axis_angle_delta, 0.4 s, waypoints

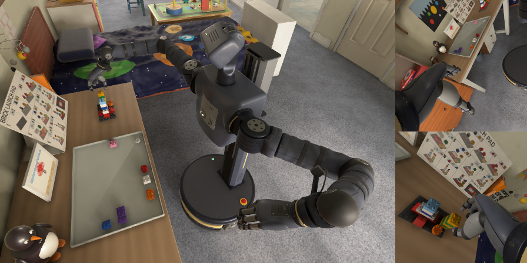R 497 -609 125, 1 -1 -100, 100 -9 1, 31, tips 15 15 124, 15 78 125, 7 43 74, -10 41 64, -22 40 58. L 222 470 284, 0 0 -100, -71 70 0, 96, tips 15 12 123, 21 -106 124, 4 -106 125, -13 -107 122, -28 -104 102. Base. Camera 499 571 902, -33 -58 -74, -88 48 2

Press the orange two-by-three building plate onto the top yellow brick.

right position: 0.0 0.0 0.8; rotation: -0.16 0.94 0.31 0.1; gripper: 3.1; thumb: 0.0 -0.1 0.1; index: 0.0 0.2 0.1; middle: 0.0 0.0 0.0; ring: 0.0 -0.1 0.2; little: 0.0 0.0 0.1
left position: 0.0 0.0 0.0
base: 0.0 0.0 0.0
